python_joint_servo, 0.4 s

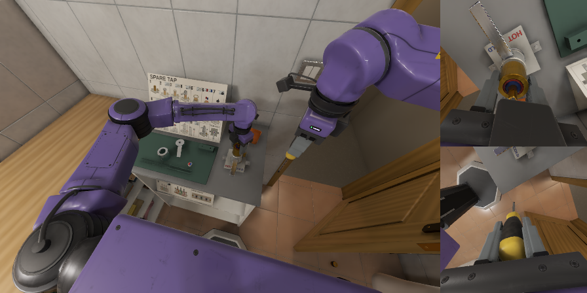R joints 145 40 67 115 98 108 -40, 377 -117 357, 0 0 -100, 94 -33 0, 30. L joints 92 22 82 89 -58 -99 -122, 508 32 118, 0 0 -100, 64 77 0, 45. Torso joints 801. Base. Head 14 54. Camera 121 18 656, 56 14 -81, 25 -97 0
right.servo_j([2.530, 0.700, 1.165, 2.001, 1.716, 1.877, -0.694])
right.gripper.move(0.030)
left.servo_j([1.601, 0.375, 1.426, 1.548, -1.010, -1.731, -2.133])
left.gripper.move(0.045)
torso.move(0.801)
base.move(0.000, 0.000, 0.000)
head.move(0.248, 0.951)

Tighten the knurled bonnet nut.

right.servo_j([2.532, 0.698, 1.166, 1.999, 1.717, 1.880, -0.696])
right.gripper.move(0.020)
left.servo_j([1.685, 0.363, 1.327, 1.552, -0.966, -1.641, -1.515])
left.gripper.move(0.060)
torso.move(0.800)
head.move(0.246, 0.950)
